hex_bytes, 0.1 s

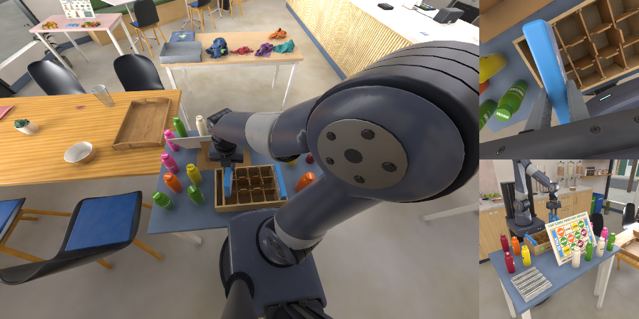R -40 526 303, 1 100 0, 100 -1 -8, 22. Base. Head -6 57. Camera 1602, 0 84 54, 100 0 0

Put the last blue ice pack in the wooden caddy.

7D87468A6802807768FFF800800800800800
